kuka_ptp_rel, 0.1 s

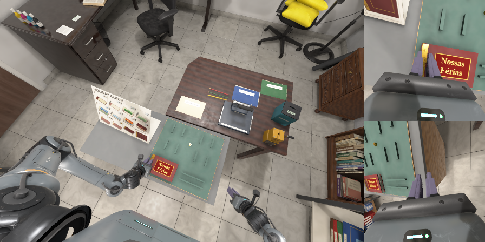R joints -40 43 -11 108 -23 -20 -118, 231 -272 103, 37 36 -86, 5 -93 -37, 14. L joints 21 49 -117 103 51 -48 -113, 216 240 70, 54 -1 -84, -2 -100 0, 14. Torso joints 632. Base. Camera 212 20 979, 34 13 -93, 35 -94 0

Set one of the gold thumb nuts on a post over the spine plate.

L: PTP_REL {A1 0.24, A2 0.07, A3 0.25, A4 -0.02, A5 -0.66, A6 -0.05, A7 0.36}
L: GRIP(0.0)
